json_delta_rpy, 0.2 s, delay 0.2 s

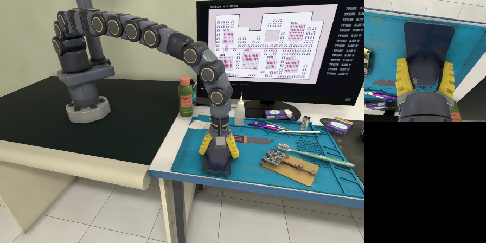R 559 149 24, 0 1 -100, -83 -56 -1, 62. Camera 852 -226 395, -66 56 -50, 67 74 -5

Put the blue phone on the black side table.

{"arm": {"position": {"x": -18.3, "y": -10.9, "z": 2.5}, "grip": 0.61}}
